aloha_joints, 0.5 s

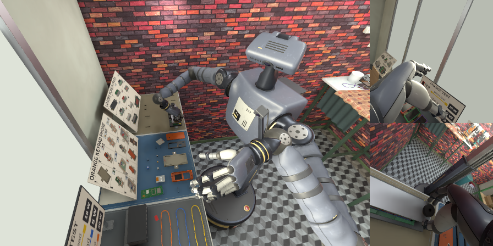R joints 12 69 -30 100 92 -105 -136, 302 -414 911, 1 0 -100, -92 40 -1, 43, tips 15 18 125, 24 76 126, 6 76 125, -10 40 66, -21 39 60. L joints 73 67 -33 144 -142 89 -60, 483 245 1409, 81 -46 -38, -58 -73 -35, 96, tips 15 12 123, 21 -106 124, 4 -106 125, -13 -107 122, -28 -104 102. Torso joints 799. Base. Camera 613 428 1805, -29 -63 -72, -91 40 1
[1.275, 1.176, -0.578, 2.505, -2.474, 1.545, -1.043, 1.00, 0.015, 0.012, 0.123, 0.021, -0.106, 0.124, 0.004, -0.106, 0.125, -0.013, -0.107, 0.122, -0.028, -0.104, 0.102, 0.209, 1.203, -0.517, 1.747, 1.600, -1.831, -2.366, 0.45, 0.015, 0.018, 0.125, 0.024, 0.076, 0.126, 0.006, 0.076, 0.125, -0.010, 0.040, 0.066, -0.021, 0.039, 0.060, 0.799, 0.000, 0.000, 0.000]

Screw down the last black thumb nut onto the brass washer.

[1.278, 1.173, -0.579, 2.504, -2.474, 1.548, -1.044, 1.00, 0.015, 0.012, 0.123, 0.021, -0.106, 0.124, 0.004, -0.106, 0.125, -0.013, -0.107, 0.122, -0.028, -0.104, 0.102, 0.539, 1.219, -0.962, 1.882, 1.372, -1.917, -2.777, 0.45, 0.015, 0.017, 0.125, 0.023, 0.075, 0.125, 0.006, 0.076, 0.125, -0.010, 0.040, 0.066, -0.021, 0.039, 0.060, 0.799, 0.000, 0.000, 0.000]
